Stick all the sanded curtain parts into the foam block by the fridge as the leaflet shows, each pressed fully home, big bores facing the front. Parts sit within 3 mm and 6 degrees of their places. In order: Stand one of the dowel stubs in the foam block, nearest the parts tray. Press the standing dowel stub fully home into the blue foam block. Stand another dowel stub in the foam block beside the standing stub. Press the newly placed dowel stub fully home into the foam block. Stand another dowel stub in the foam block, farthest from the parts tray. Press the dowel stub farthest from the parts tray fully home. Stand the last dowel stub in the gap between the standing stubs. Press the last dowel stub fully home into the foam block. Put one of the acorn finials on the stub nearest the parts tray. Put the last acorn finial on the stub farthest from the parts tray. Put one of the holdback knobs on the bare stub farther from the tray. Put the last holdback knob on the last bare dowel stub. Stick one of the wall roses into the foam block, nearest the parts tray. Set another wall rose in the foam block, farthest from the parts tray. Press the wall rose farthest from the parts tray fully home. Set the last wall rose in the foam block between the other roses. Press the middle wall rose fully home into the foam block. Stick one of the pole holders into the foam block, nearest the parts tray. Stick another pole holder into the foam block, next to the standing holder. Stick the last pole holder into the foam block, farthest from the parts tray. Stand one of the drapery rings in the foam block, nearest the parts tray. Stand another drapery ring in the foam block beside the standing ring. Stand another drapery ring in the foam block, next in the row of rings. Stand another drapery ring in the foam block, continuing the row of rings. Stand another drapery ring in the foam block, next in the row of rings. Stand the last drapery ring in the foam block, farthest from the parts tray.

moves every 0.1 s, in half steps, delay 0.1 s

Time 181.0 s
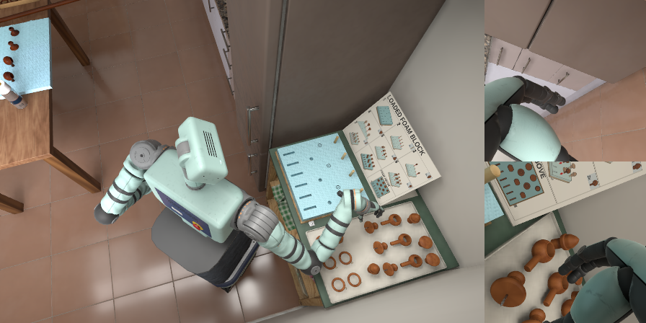C566 R621812325511593465596498527056t513505604i520573605m505574605e557808283 L387883405486594531438516423081t513510603i518411604m503410605e361792328

R511500401522556504500
R511504401520556501500
R512508404521554498500e480508484
R510512403522554496500e479506480
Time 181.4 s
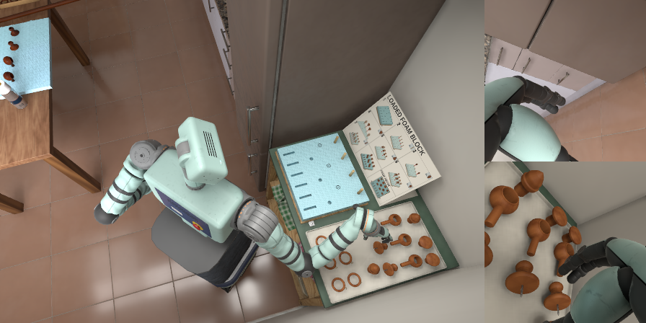C566 R624813303498598481599500486056t513505604i520573605m505574605e552812282 L387883405486594531438516423081t513510603i518411604m503410605e361792328

R508518403521554493500e477506479
R508526409519550493500
R506534433512538493500
R503534459506524493500
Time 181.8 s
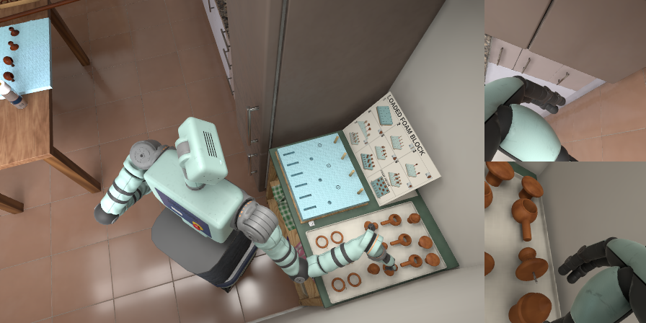C566 R626819283498600498587501450056t513505604i520573605m505574605e547813277 L387883405486594531438516423081t513510603i518411604m503410605e361792328

R501520482
R499504496500504500500
R499498502
hold
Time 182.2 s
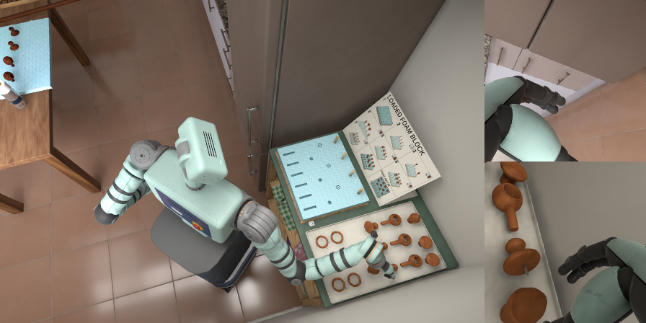C566 R626823280499600500582501443056t513505604i520573605m505574605e544814275 L387883405486594531438516423081t513510603i518411604m503410605e361792328

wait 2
R499496504
hold
R501498504
hold
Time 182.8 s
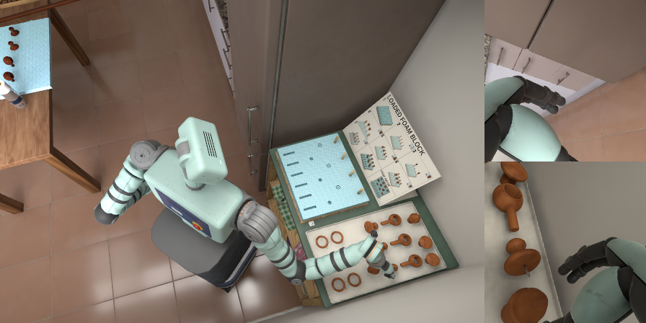C566 R626823280499600500582500443056t513505604i520573605m505574605e544814276 L387883405486594531438516423081t513510603i518411604m503410605e361792328

hold
hold
R499510502501498498500
R499524504
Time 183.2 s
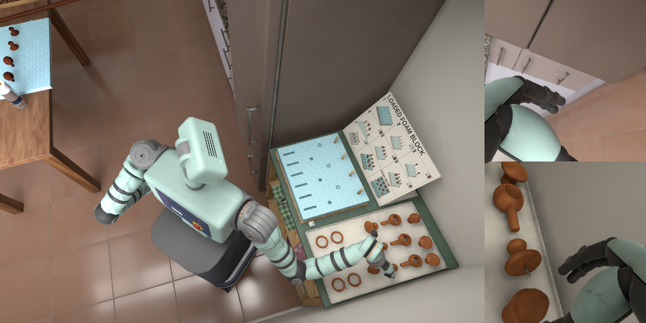C566 R626823280500600500582500443056t513505604i520573605m505574605e544814276 L387883405486594531438516423081t513510603i518411604m503410605e361792327

R499530502
R501532502
R499528502
R499520502
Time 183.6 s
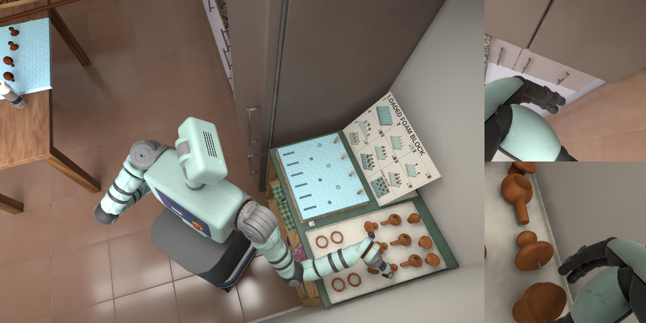C566 R627831280500600500583500444056t513505604i520573605m505574605e541815274 L387883405486594531438516423081t513510603i518411604m503410605e361792328

R499510502
hold
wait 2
Rt500506500i500495500m500495500
hold
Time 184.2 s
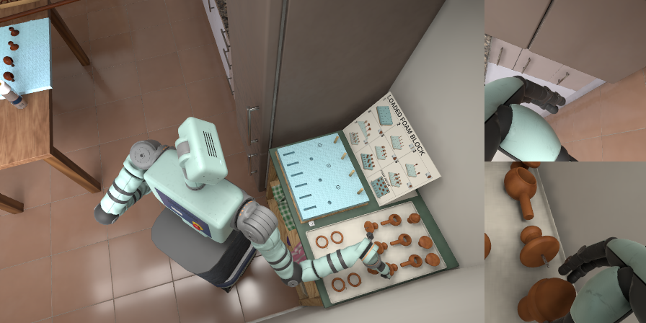C566 R627833280500600500583500444056t513505604i520573605m505574605e540815274 L387883405486594531438516423081t513510603i518411604m503410605e361792328

Ri500495500m500495500
Rt500505500i500495500m500495500
Ri500495500m500495500
Rt500504500i500495500m500495500
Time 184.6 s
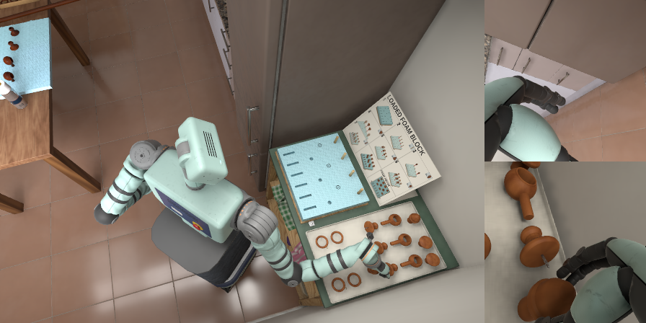C566 R627833280500600500583500444044t513512604i520567605m505568605e540815274 L387883405486594531438516423081t513510603i518411604m503410605e361792328

Rt500504500i500495500m500495500
Rt500504500i500495500m500495500
Rt500504500i500495500m500495500
Rt500499500i501500500m500495500
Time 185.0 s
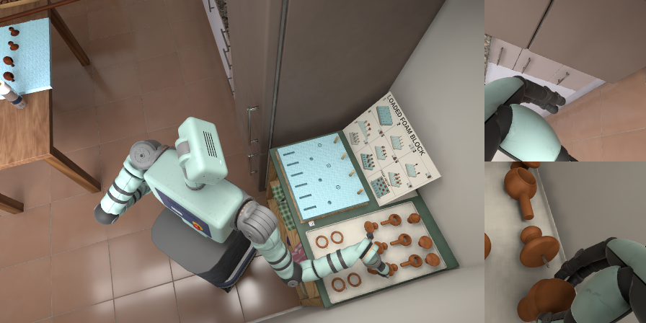C566 R627833280500600500583500444034t513516605i520562606m505562605e540815274 L387883405486594531438516423081t513510603i518411604m503410605e361792328

Rt500504499i500498499m500499499
Rt501512498i499494499m500497499
Rt501518496i499492498m500495498
Ri499492498m500493498
R499492502t501517496i499490498m500492498
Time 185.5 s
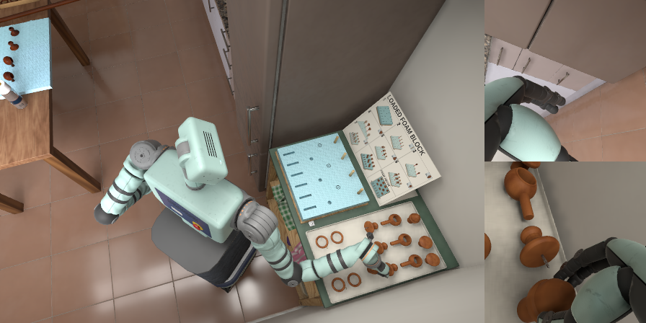C566 R627833280500600500583500444031t513517604i520561605m505560605e540815274 L387883405486594531438516423081t513510603i518411604m503410605e361792328

R499486502
R499482502
R499478502t502518496i499490498m500492497
R499480502
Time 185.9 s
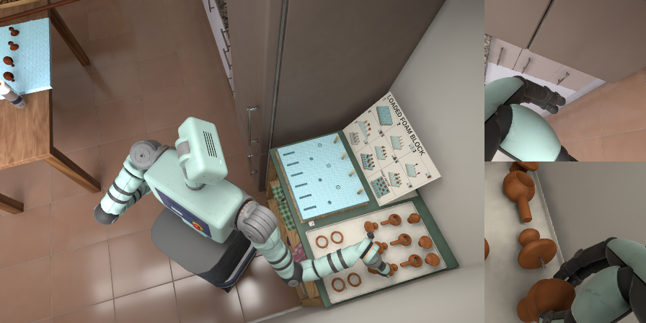C566 R627831280500600500583500444030t513517604i520560605m505560605e541815274 L387883405486594531438516423081t513510603i518411604m503410605e361792327

Re502496494
Rt502519495m500492497
hold
hold
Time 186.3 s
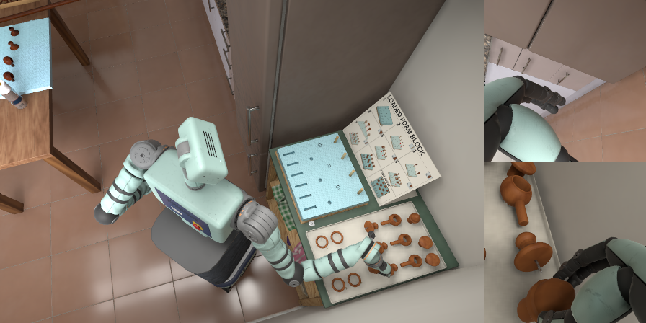C566 R627829280500600500583500444030t513517604i520560605m505559605e541815274 L387883405486594531438516423081t513510603i518411604m503410605e361792328

R499474504500498500500
R498448508500494500500
R499428520500488500500
R498416537500478500500
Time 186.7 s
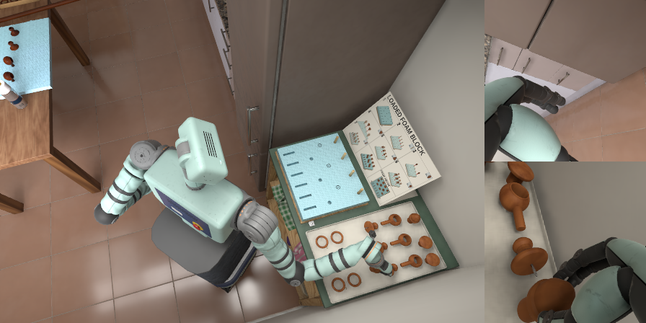C566 R626824281500600500584500446030t513517604i520560605m506560605e543814275 L387883405486594531438516423081t513510603i518411604m503410605e361792327

R497422555500466500500e535484516
R495432569500456500500
R495448579500450500500
R496464584500446500500
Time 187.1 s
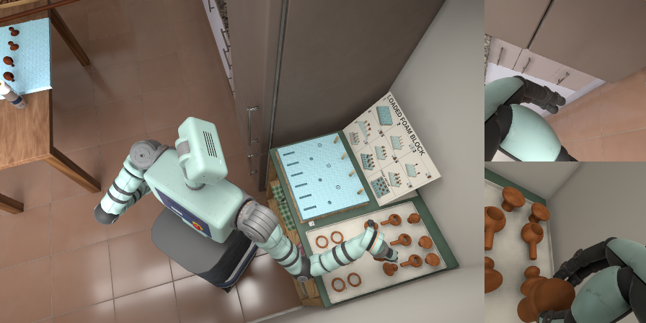C566 R626808292501600501595499468030t513518604i520560605m506560605e551811279 L387883405486594531438516423081t513510603i518411604m503410605e361792328

R495480586500444500500
R495490588502444501500
R495494586502444501500
R495496586502444501500
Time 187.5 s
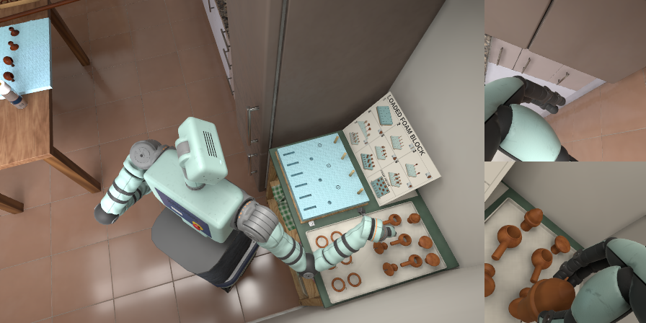C566 R625803310501600500600499509030t513518604i520560605m506560605e555809281 L387883405486594531438516423081t513510603i518411604m503410605e361792328

R495498586502444501500e519498528
R495498588502444501500e521498537
R495500588502444501500e523494537
R495498588502444501500e524490540
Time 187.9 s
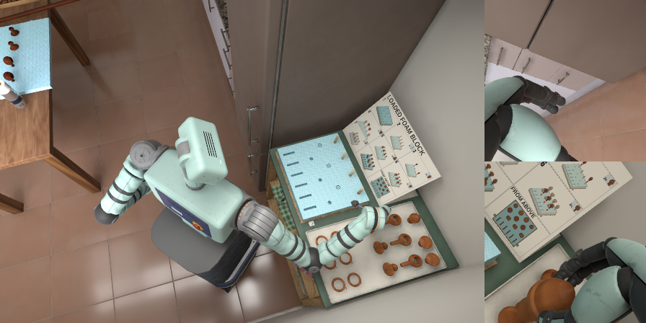C566 R624803329500600501587499550030t513518604i520560605m506560605e560808287 L387883405486594531438516423081t513510603i518411604m503410605e361792327

R495498588502444501500e525488544
R495498586502446501500e527486547
R496500584502446501500e526484551
R495502579502448501500e523484552
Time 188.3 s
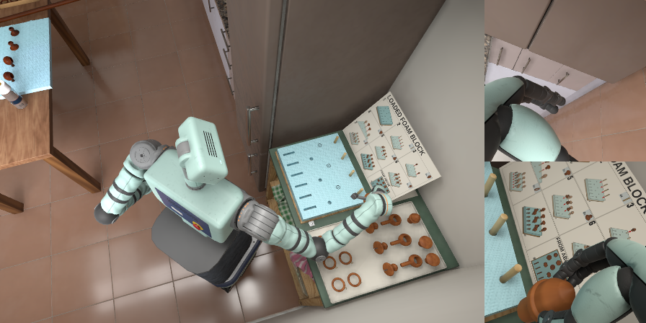C566 R623803348499600501559500581030t513518604i520560605m506560605e565805297 L387883405486594531438516423081t513510603i518411604m503410605e361792328

R494508559502464501500e514492541
R497514534500480500500e503502526
R498508514500490500500e499502512
hold
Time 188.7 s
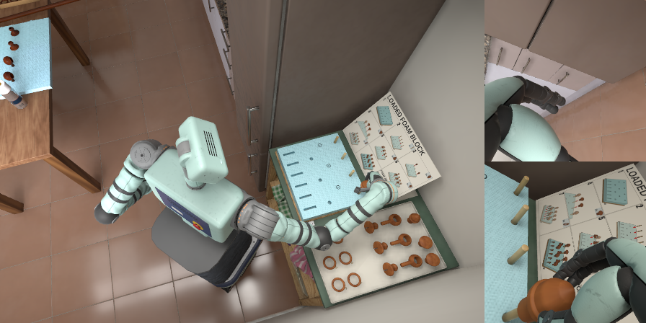C566 R623805360499600501534500594030t513518604i520560605m506560605e569803305 L387883405486594530438516423081t513510603i518411604m503410605e361792327

hold
hold
hold
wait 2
R498496499
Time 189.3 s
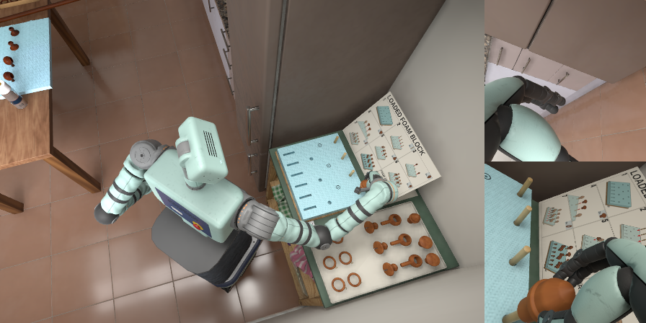C566 R622806361498600501532500595030t513518604i520560605m506560605e568803306 L387883405486594530438516423081t513510603i518411604m503410605e361792327

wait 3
R500504500
R502510501502500501500
R500510500
R500506500t503519495i499489497m499491497
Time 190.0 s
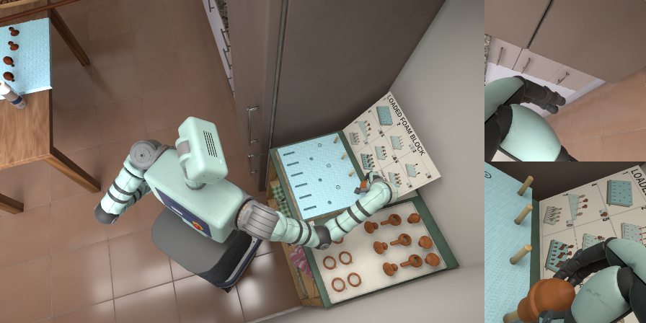C566 R623807361498600502532499595030t513518604i520560605m506560605e568804306 L387883405486594530438516423081t513510603i518411604m503410605e361792328

R500504500
R498504499
hold
R498498501
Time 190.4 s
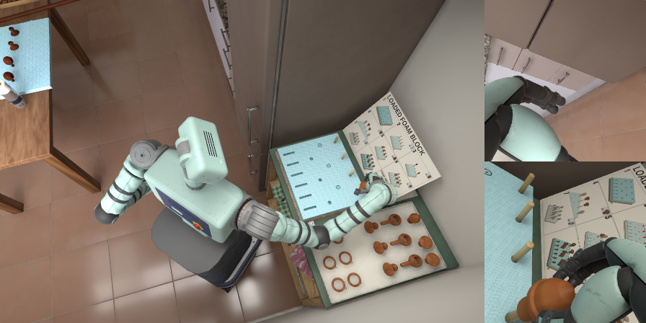C566 R623809361498600502532499595030t514517604i521560605m505559605e567805306 L387883405486594530438516423081t513510603i518411604m503410605e361792328

hold
hold
R498506499
R498514499
R499518502
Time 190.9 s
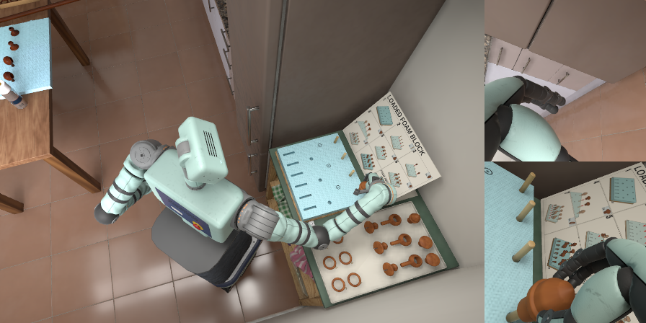C566 R623810361498600502532499595030t514517604i521560605m505559605e566805306 L387883405486594530438516423081t513510603i518411604m503410605e361792328

R499516502
R498508499
hold
hold
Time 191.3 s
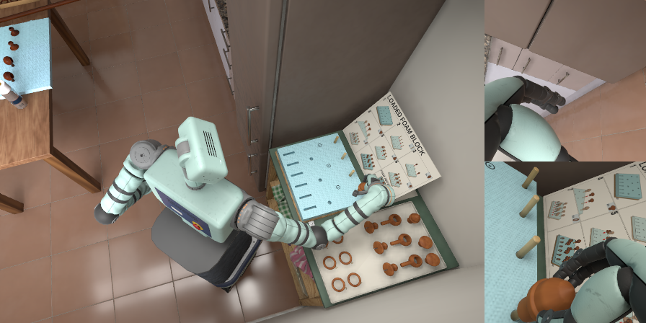C566 R623813361498600502532499595030t514517604i521560605m505559605e565807306 L387883405486594530438516423081t513510603i518411604m503410605e361792328

hold
R500502500t500510498i499495499m500496499
R500500500t500501500i500500501m500499500
Rt500499500i500501500m500501500
Rt500498500i500501500m500501500
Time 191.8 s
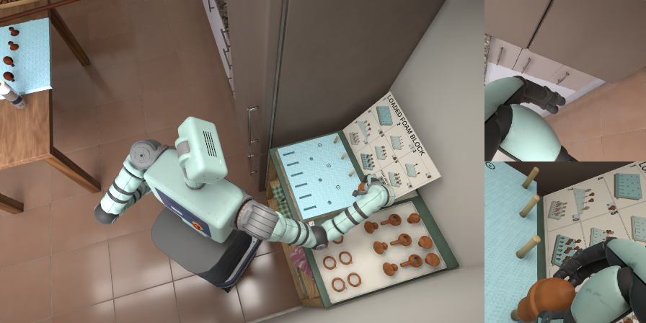C566 R623813361498600502532499595032t514516604i521561606m505560605e565807306 L387883405486594530438516423081t513510603i518411604m503410605e361792328

Rt500498500i500502499m500502500
R498498501t500498500i500502500m500503500
Rt500493500i500508500m500510500
Rt499491500i499510500m500512500
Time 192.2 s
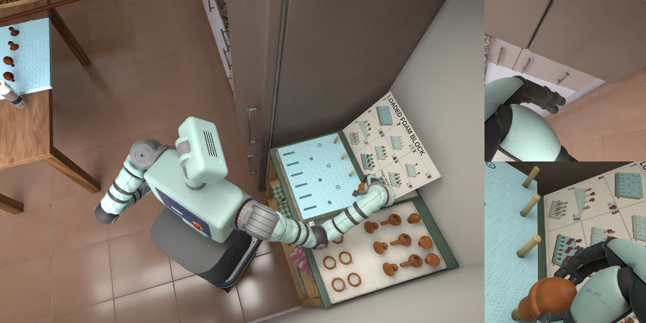C566 R623814361498600502532499595037t514514604i521564605m505563605e565807306 L387883405486594530438516423081t513510603i518411604m503410605e361792328

hold
hold
hold
R500486500
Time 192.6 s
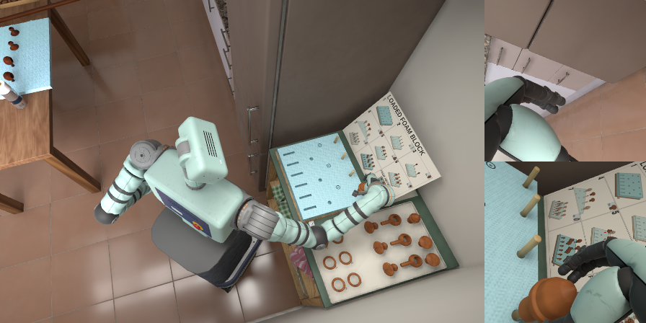C566 R623814361498600502532499595055t513506604i520573605m505574605e565807306 L387883405486594530438516423081t513510603i518411604m503410605e361792328

R498474499e509492505
R498460499
R502450501500502500500
R519452497500514500500
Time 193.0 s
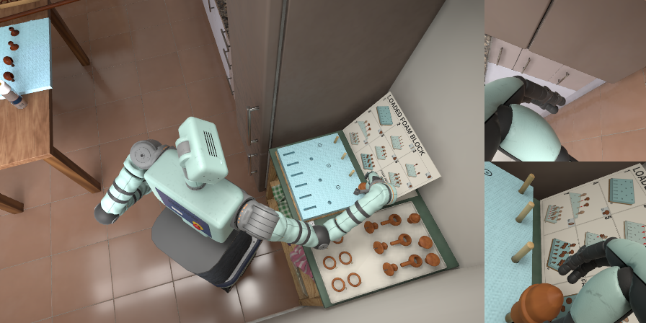C566 R623807361498600502532499595056t513505604i520573605m505574605e567805306 L387883405486594530438516423081t513510603i518411604m503410605e361792327

R540460490500526500500
R556476486498536499500
R564490486498542499500e511484520
R557496489499538498500e509488521
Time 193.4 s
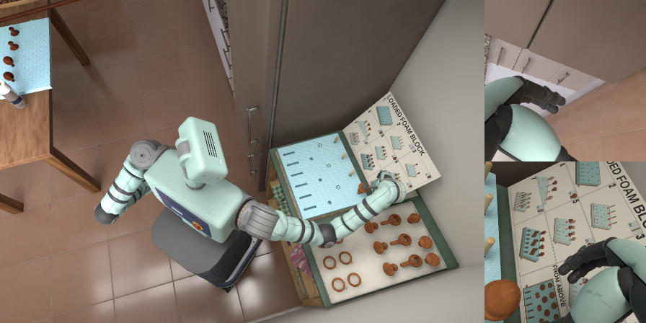C566 R633801358498600501552500585056t513505604i520573605m505574605e572799307 L387883405486594530438516423081t513510603i518411604m503410605e361792327

R541496493499528498500
R522496496499514498500
hold
R498498499501502498500
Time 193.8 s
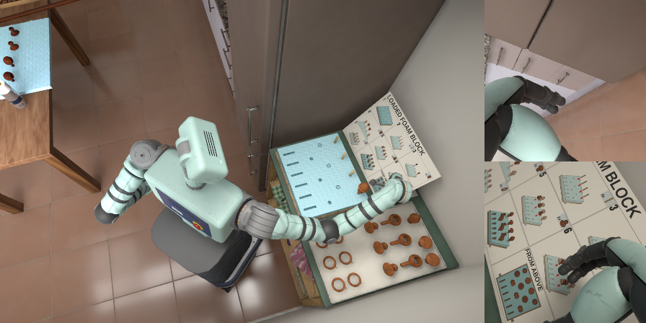C566 R641801357499600501566500575056t513505604i520573605m505574605e574796310 L387883405486594530438516423081t513510603i518411604m503410605e361792328

hold
B500499500
B498491500
B495476499
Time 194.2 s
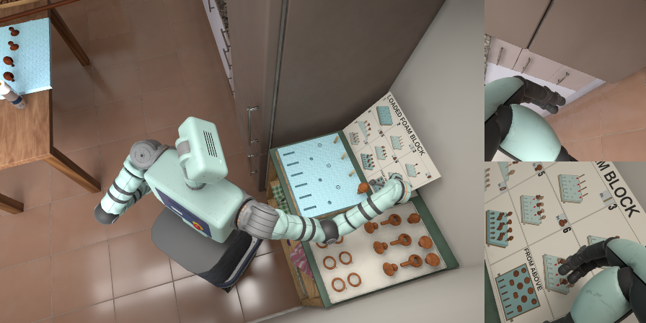C566 R641801357499600501566500575056t513505604i520573605m505574605e574796309 L388883405486594530438516423081t513510603i518411604m503410605e361792327

B493462498
B491454498
B491453499
B492459499
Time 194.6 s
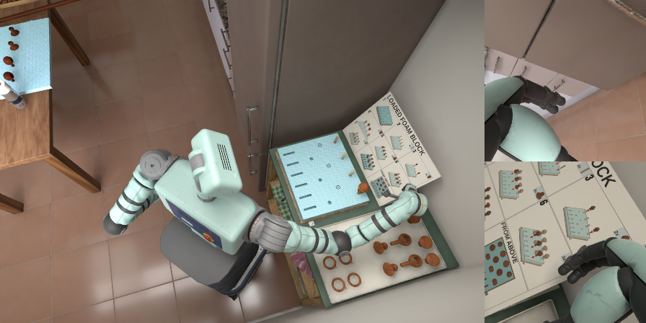C566 R654801342499600501567500574056t513505604i520573605m505574605e584796298 L401883393486594531438516423081t513510603i518411604m503410605e372792317

B494472499
B498488499
hold
hold
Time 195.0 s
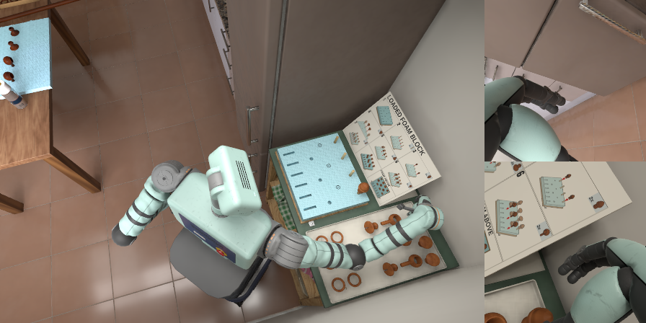C566 R661801334499600502567499574056t513505604i520573605m505574605e593797289 L408883385486594531438516423081t513510603i518411604m503410605e381792309

hold
hold
hold
hold
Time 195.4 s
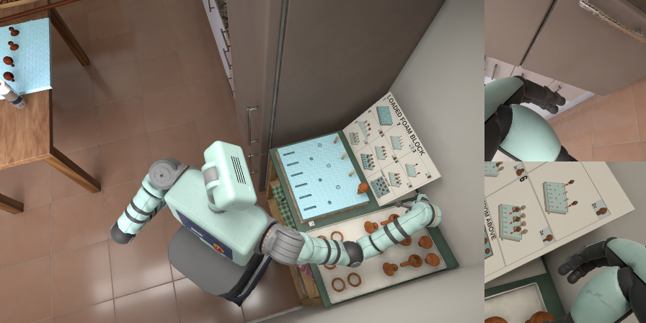C566 R661801335499600501567500574056t513505604i520573605m505574605e593796289 L408883386486594531438516423081t513510603i518411604m503410605e381792308

hold
hold
hold
R521498497500514500500
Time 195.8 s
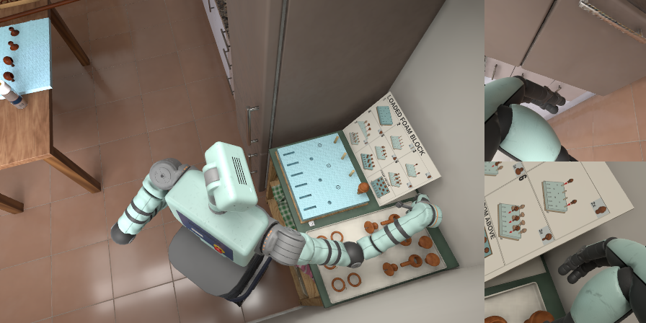C566 R661801335499600501567499574056t513505604i520573605m505574605e593796289 L408883386486594530438516423081t513510603i518411604m503410605e381792308

R545502493498528499500
R560518491498538499500
R567540489499544498500
R554562492499536498500
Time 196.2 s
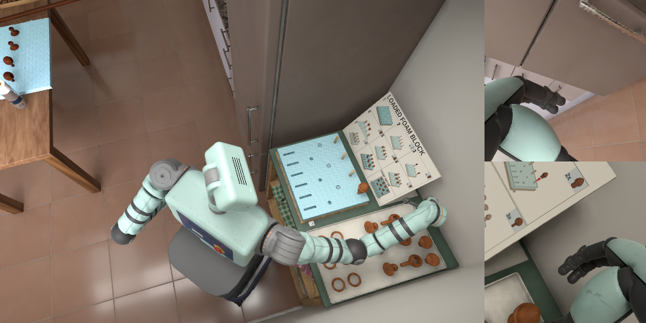C566 R671804334499600501582501557056t513505604i520573605m505574605e595793291 L408883386486594531438516423081t513510603i518411604m503410605e381792308

R535576495499522498500
R518570496499512498500
R505556497
R501530498501502498500
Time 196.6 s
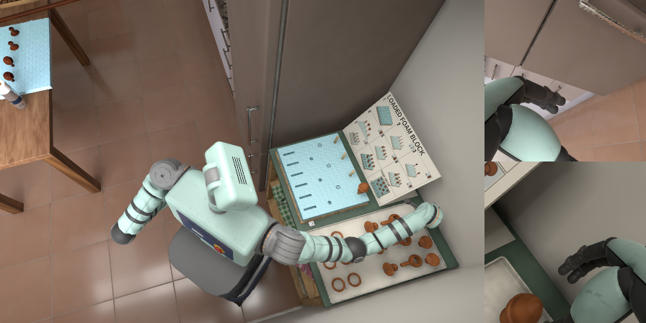C566 R679820333499600500590501544056t513505604i520573605m505574605e595794293 L408883386486594531438516423081t513510603i518411604m503410605e381792308

hold
R498496501
hold
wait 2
R498510499501500498500
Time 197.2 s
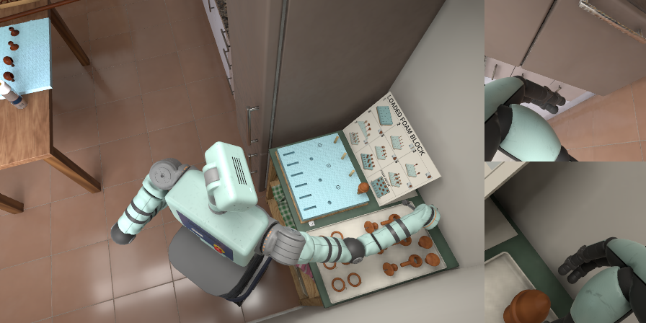C566 R679823332500600500590500544056t513505604i520573605m505574605e594795292 L408883386486594531438516423081t513510603i518411604m503410605e381792308

R500524500
R500530500
R498532499
R498528499
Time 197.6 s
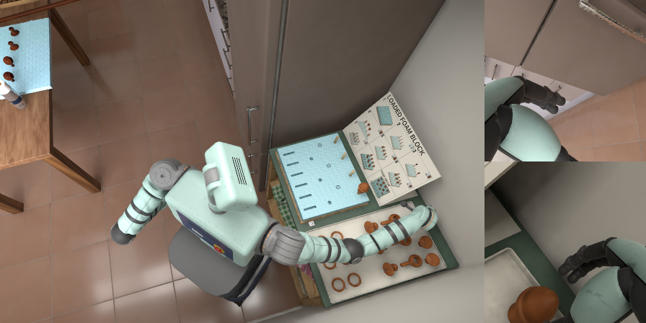C566 R679828332500600500590500544056t513505604i520573605m505574605e593797292 L408883386486594531438516423081t513510603i518411604m503410605e381792308

R498520501
R498510501
hold
hold
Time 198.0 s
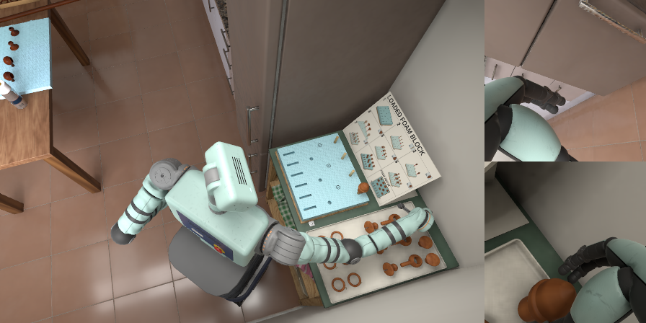C566 R679833332500600500590500544056t513505604i520573605m505574605e592798292 L408883386486594531438516423081t513510603i518411604m503410605e381792308

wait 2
Rt500504500i500497500m501497500
Rt500506500i500495500m501495500
Rt500506500i500495500
Rt500505500i500495500m500495500
Rt500504500i500495500m500495500
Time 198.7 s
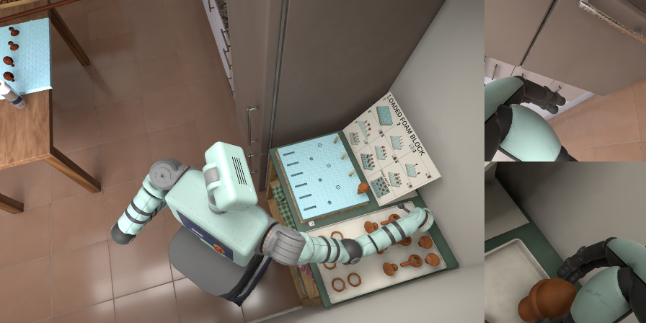C566 R679833332500600500590500544047t513510604i520569605m506570605e592798292 L408883386486594531438516423081t513510603i518411604m503410605e381792308

Rt500504500i500495500m500495500
Rt500504500i500495500m500496500
Rt500504500i500495500m500496500
Rt500504500i500495500m500496500
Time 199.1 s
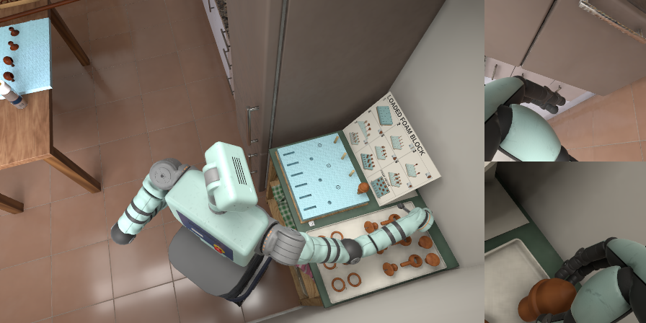C566 R679833332500600500590500544036t513515604i520563605m506564605e592798292 L408883386486594531438516423081t513510603i518411604m503410605e381792308

Rt500499500i500501500m500496500
Rt500501500i500499500m499500500
Rt500508498i500496499m500498499
Rt501516497i499492499m500495499
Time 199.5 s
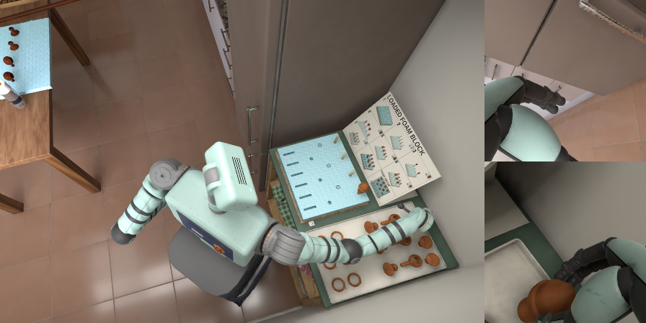C566 R679833332500600500590500544034t513515605i520561605m506561605e592798292 L408883386486594531438516423081t513510603i518411604m503410605e381792308

Rt501514498i499493499
Rt501513497i499492498m500493498
R498490499t501513497
R500482500t501514497
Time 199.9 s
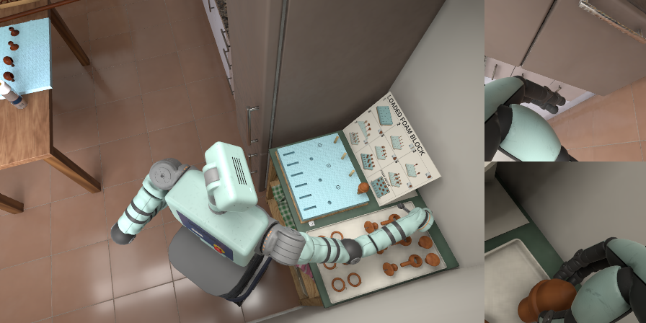C566 R679833332500600500590500544031t513518604i520560605m506561605e592798292 L408883386486594531438516423081t513510603i518411604m503410605e381792308

R499478502t501515497
R498478501
R498484499m499493498
Rt502516496i499492498
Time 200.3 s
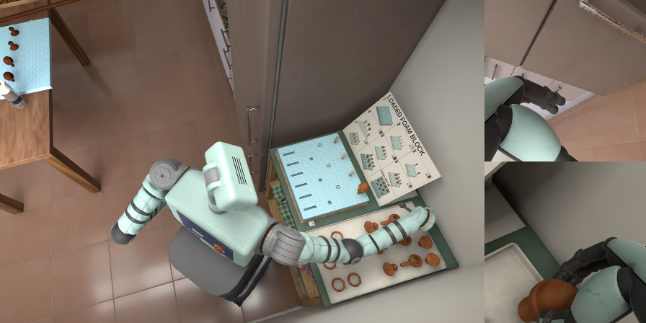C566 R679830332500600500590500544030t513517604i520560605m506561605e593797292 L408883386486594531438516423081t513510603i518411604m503410605e381792308

hold
Rt502517496m500492498
R498492501t501517496i499491498
R496470501
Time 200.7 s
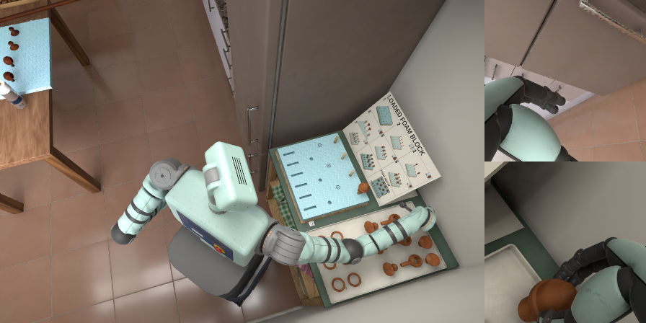C566 R679829332500600500590500544030t513518604i520560605m505561605e593797292 L408883386486594531438516423081t513510603i518411604m503410605e381792308

R495442503t501518496
R491420510
R485408517i499490498m500491497
R479404523500498500500
